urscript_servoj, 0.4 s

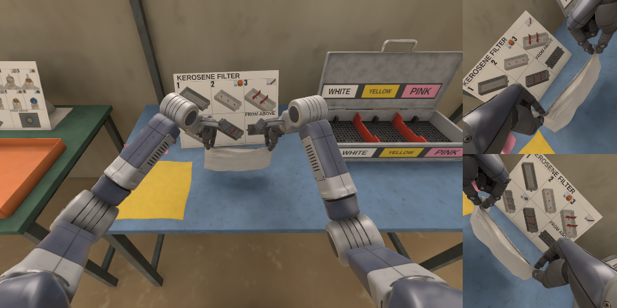R joints 12 51 -26 77 23 -85 2, 631 -130 138, 0 0 -100, 96 29 0, 0, tips 15 36 125, 17 51 125, 7 45 63, -11 43 56, -22 42 51. L joints 17 61 -52 75 36 -78 19, 629 70 138, 0 0 -100, -95 32 0, 0, tips 9 -40 122, 17 -52 125, 7 -45 63, -10 -43 56, -22 -41 51. Torso joints 553. Base. Head 0 45. Camera 116 0 616, 70 0 -71, 0 -100 0
servoj([0.2095, 0.8870, -0.4619, 1.3464, 0.3993, -1.4829, 0.0340]) # right
rq_move(255) # right
set_thumb([0.015, 0.036, 0.125]) # right
set_index([0.017, 0.051, 0.125]) # right
set_middle([0.007, 0.045, 0.063]) # right
set_ring([-0.011, 0.043, 0.056]) # right
set_little([-0.022, 0.042, 0.051]) # right
servoj([0.2992, 1.0659, -0.9088, 1.3056, 0.6313, -1.3603, 0.3310]) # left
rq_move(255) # left
set_thumb([0.009, -0.040, 0.122]) # left
set_index([0.017, -0.052, 0.125]) # left
set_middle([0.007, -0.045, 0.063]) # left
set_ring([-0.010, -0.043, 0.056]) # left
set_little([-0.022, -0.041, 0.051]) # left
set_torso([0.553])
set_base([0.000, 0.000, 0.0000])
set_head([-0.0021, 0.7864])

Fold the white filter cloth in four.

rq_move(253) # right
set_thumb([0.018, 0.061, 0.115]) # right
set_index([0.021, 0.030, 0.115]) # right
set_ring([-0.011, 0.044, 0.055]) # right
set_thumb([0.017, -0.057, 0.116]) # left
set_index([0.020, -0.034, 0.116]) # left
set_middle([0.007, -0.045, 0.064]) # left
set_ring([-0.010, -0.042, 0.057]) # left
set_little([-0.022, -0.041, 0.052]) # left
set_base([0.000, 0.000, -0.0001])
